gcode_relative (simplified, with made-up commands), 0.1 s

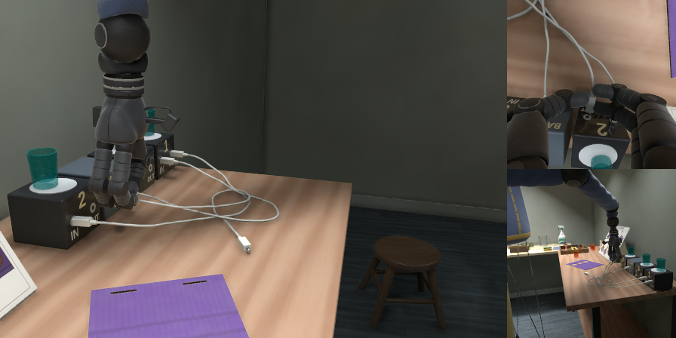R 684 336 62, 5 2 -100, -60 80 -1, 4, tips 0 -15 158, 15 11 159, -15 14 160. Camera 11 694 365, 68 -66 -31, -69 -72 2

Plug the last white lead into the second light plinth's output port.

G91 G1 X1.4 Y0.9 Z-5.1 A0.0 B0.0 C-0.3 S0.0
